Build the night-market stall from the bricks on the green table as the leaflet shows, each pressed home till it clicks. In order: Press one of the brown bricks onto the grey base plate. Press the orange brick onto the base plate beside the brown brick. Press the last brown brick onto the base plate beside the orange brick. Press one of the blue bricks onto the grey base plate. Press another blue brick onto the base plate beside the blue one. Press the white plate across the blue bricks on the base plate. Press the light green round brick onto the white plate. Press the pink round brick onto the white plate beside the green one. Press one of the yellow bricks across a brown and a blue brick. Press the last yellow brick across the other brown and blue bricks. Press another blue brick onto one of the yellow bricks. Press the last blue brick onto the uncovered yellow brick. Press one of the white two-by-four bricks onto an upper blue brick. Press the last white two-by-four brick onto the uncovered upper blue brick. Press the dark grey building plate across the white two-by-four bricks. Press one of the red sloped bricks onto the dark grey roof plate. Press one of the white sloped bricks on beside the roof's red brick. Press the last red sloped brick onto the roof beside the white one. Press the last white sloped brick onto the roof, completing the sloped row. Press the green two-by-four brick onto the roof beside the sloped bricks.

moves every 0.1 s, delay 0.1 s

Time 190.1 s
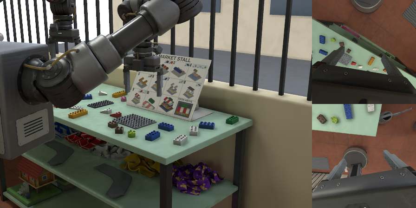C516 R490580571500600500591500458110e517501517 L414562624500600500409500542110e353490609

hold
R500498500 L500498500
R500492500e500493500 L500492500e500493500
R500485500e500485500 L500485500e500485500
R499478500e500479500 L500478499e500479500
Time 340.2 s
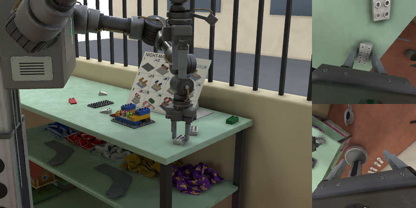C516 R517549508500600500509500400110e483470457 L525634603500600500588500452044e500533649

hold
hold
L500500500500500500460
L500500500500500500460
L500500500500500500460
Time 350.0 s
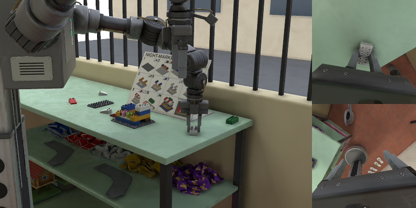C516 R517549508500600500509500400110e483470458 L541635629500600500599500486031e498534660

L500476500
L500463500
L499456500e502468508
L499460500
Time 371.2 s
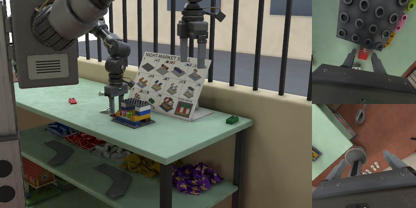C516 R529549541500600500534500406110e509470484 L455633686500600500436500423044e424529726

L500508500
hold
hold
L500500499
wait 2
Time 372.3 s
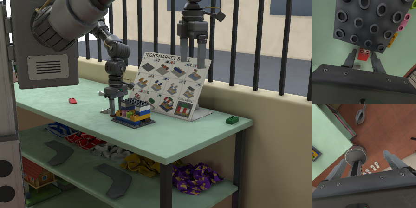C516 R529549541500600500534500406110e509470484 L455630686500600500436500423044e424526726

L500488501
hold
hold
hold
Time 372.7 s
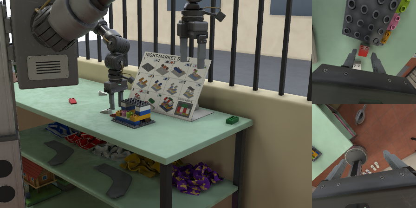C516 R529549541500600500534500406110e509470484 L455626686500600500436500423044e423525727

L500506500
L500513499
L500517500
L500518500
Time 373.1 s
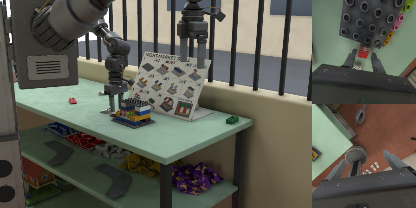C516 R529549541500600500534500406110e509470484 L455631686500600500436500423044e424528726

L500514500
L500508499
L500503500
hold
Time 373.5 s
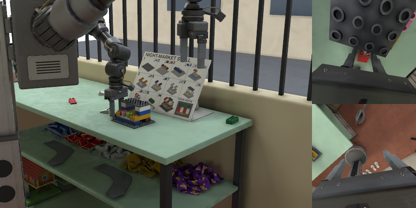C516 R529549541500600500534500406110e509470484 L455635686500600500436500423044e425530726

hold
hold
L499491500
L499482500
L500479499
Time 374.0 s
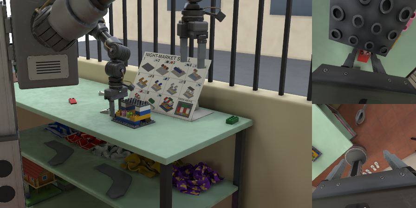C516 R529549541500600500534500406110e509470484 L455634686500600500436500423044e424530726

L500481499e501486500
L500489500
hold
L500500501
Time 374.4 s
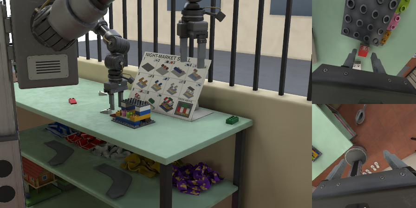C516 R529549541500600500534500406110e509470484 L455626686500600500436500423044e423524727

hold
L500501500
L500506500
L500512500
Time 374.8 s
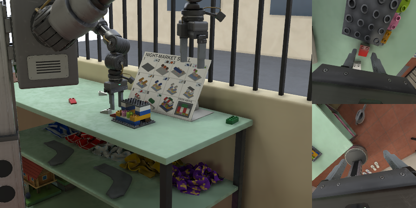C516 R529549541500600500534500406110e509470484 L455627686500600500436500423044e423524727

L500517500
L500518500
L500514500
L500508499
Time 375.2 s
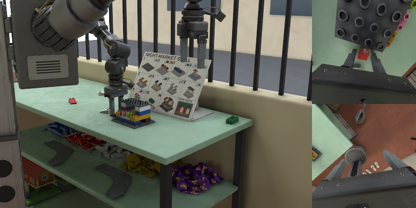C516 R529549541500600500534500406110e509470484 L455633686500600500437500423044e424529726

hold
L500501500
hold
hold
L500491499
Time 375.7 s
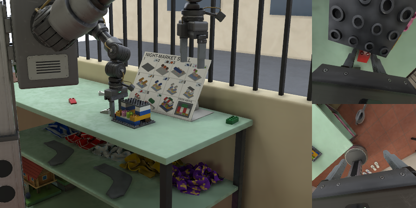C516 R529549541500600500534500406110e509470484 L455635686500600500436500423044e425530726

L500482499
L500479500
L500481500
L500488501
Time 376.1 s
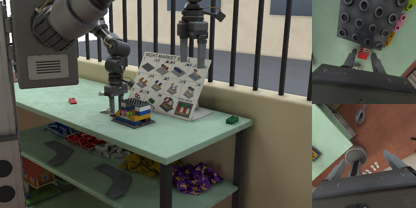C516 R529549541500600500534500406110e509470484 L455629686500600500436500423044e424527726

hold
hold
hold
L500506499
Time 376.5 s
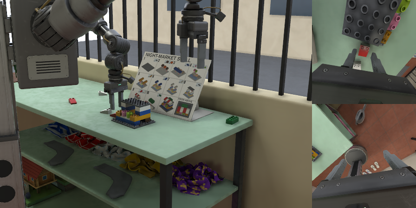C516 R529549541500600500534500406110e509470484 L455626686500600500436500423044e423525727

L500512499
L500517500
L500519500
L500515500e504506498
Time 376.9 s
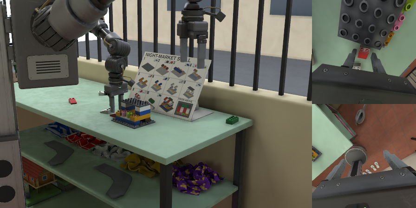C516 R529549541500600500534500406110e509470484 L455631686500600500436500423044e424528726

L500508500
hold
hold
L499500500
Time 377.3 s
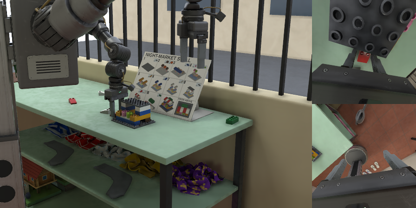C516 R529549541500600500534500406110e509470484 L456635686500600500436500423044e425530726

hold
hold
hold
L500491500
L500482500
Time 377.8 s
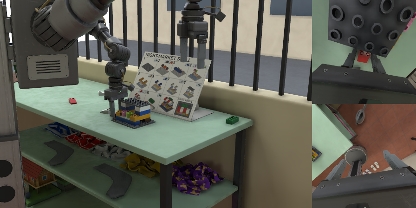C516 R529549541500600500534500406110e509470484 L455635686500600500436500423044e425529726

L500479500
L500481500
L500488500
hold
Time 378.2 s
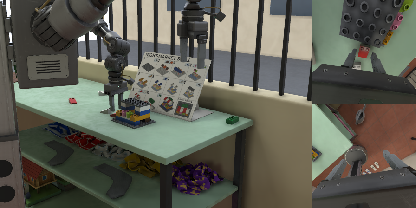C516 R528549541500600500534500406110e509470484 L455628686500600500436500423044e423525727

L500500500
hold
L500501500
L500506500
L500512500
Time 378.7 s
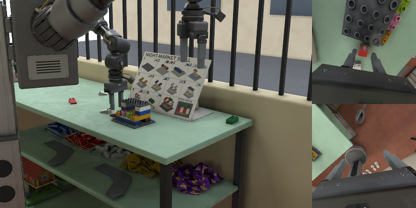C516 R529549541500600500534500406110e509470484 L455627686500600500436500423044e423525727

L500517500
L500519500
L500514500
L500508500
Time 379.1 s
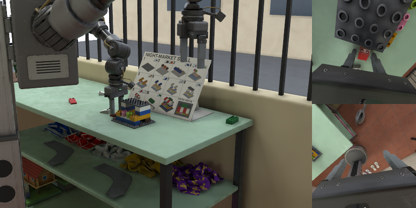C516 R529549541500600500534500406110e509470484 L455633686500600500437500423044e424529726

hold
hold
L500500499
hold
hold
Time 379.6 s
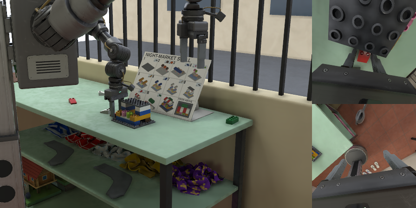C516 R529549541500600500534500406110e509470484 L455635686500600500436500423044e424530726

hold
L500500500500500500460
L500500500500500500460
L500500500500500500460
L500499500500500500462
hold
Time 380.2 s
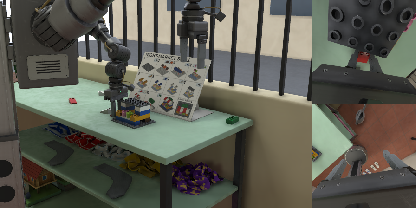C516 R529549541500600500534500406110e509470484 L455635686500600500436500423031e425530726

hold
L499494500
L499483500
L499468498500498500500
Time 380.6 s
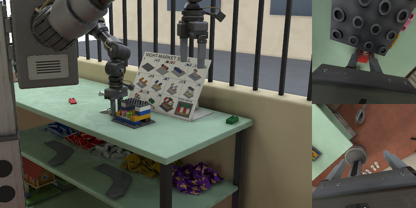C516 R529549541500600500534500406110e509470484 L455632686500600500436500423031e424528726

L500453496500495500500e498468503
L498449491500489501500
L497453486500482501500
L496466481500476501500
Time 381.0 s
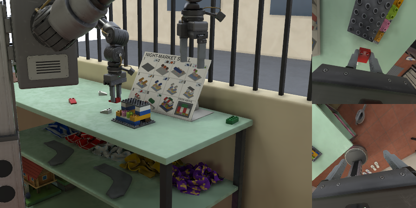C516 R528549541500600500534500406110e509470484 L455614683500600500446500416031e423519727

L495480478500471501500
L497490479500468501500
L501494482500467500500e520493490
L506495487500467500500
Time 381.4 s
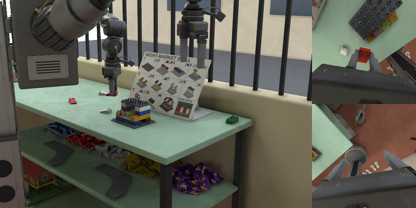C516 R529549541500600500534500406110e509470484 L453606675500600500486500401031e428513725

L510496493500467500500
L514496499500467500500
L519496504500467500500
L522498508500468500500
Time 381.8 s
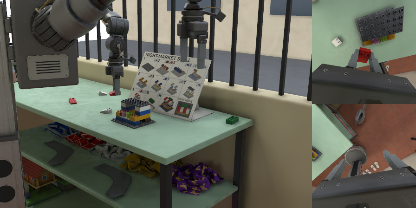C516 R528549541500600500534500406110e509470484 L460604673500600500540500408031e434510721

L521501509500471500500e505497496
L517505507500476500500
L511511504500485499500
L505512502500493499500
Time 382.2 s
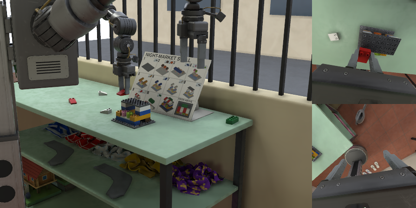C516 R529549541500600500534500406110e509470484 L466606676499600500567500426031e436510721

hold
hold
hold
hold
hold
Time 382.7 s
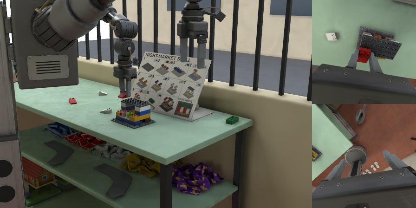C516 R529549541500600500534500406110e509470484 L467608676500600500570500428031e436512721

L501505500
L501509500500499500500
L500508500
L500505499
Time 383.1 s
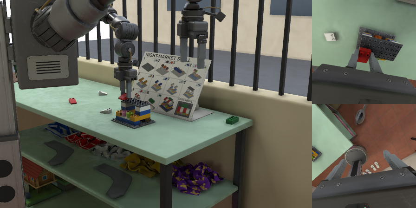C516 R529549541500600500534500406110e509470484 L467611676500600500570500429031e437514720

L500503499
L500503500
L500503500
hold
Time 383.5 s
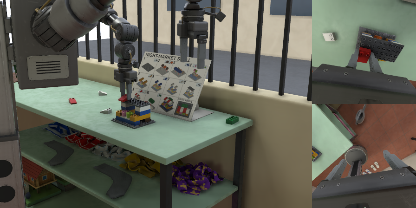C516 R529549541500600500534500406110e509470484 L467612676500600500570500429031e437515720

hold
L499501501
L499499501
hold
hold
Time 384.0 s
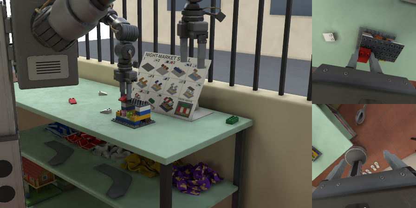C516 R529549541500600500534500406110e509470484 L467612676500600500570500429031e437515720

L500501500
L500502500
L500502500
L500502500
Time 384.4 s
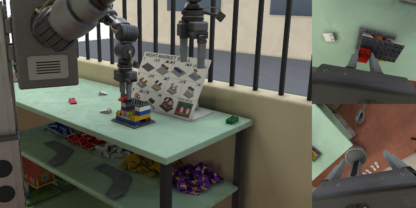C516 R529549541500600500534500406110e509470484 L467612676500600500570500429031e437515720

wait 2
L500500500
L500499500
L500498500
L499498499500499500500
L499500499
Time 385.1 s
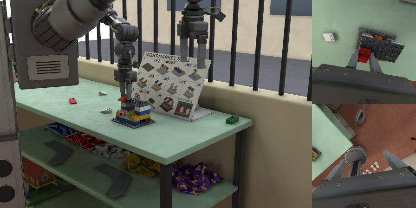C516 R529549541500600500534500406110e509470484 L467612676500600500570500429031e437515720

L500502500
L500502500
L500502500
hold
hold
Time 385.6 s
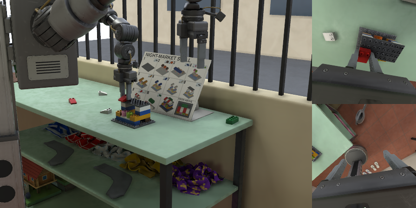C516 R528549541500600500534500406110e509470484 L467612676500600500571500430031e437515720

L500507500
L500511500
L500513500
L500515500
L500516500
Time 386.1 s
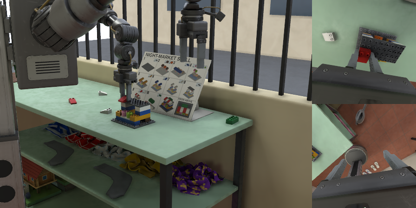C516 R528549541500600500534500406110e509470484 L467613676500600500571500430031e437516720

L500515500
L500510500
L500505500
L500504500
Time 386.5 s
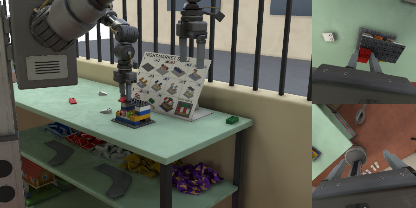C516 R528549541500600500534500406110e509470484 L467613676501600501571500430031e437516720

hold
hold
hold
L500504500499500501513
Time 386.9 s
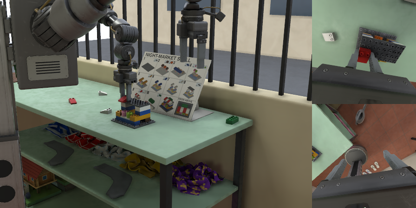C516 R528549541500600500534500406110e509470484 L467613676500600501571500429031e437516720

hold
hold
hold
L501501500500500500500
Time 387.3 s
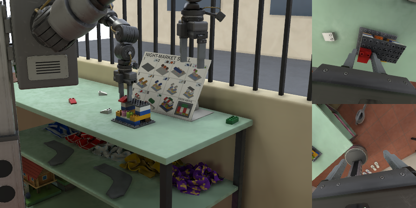C516 R528549541500600500534500406110e509470484 L467613676500600500571500429043e437516720

L501491500
L500481502e497483501
L496477510500498500500
L491479521500495500500
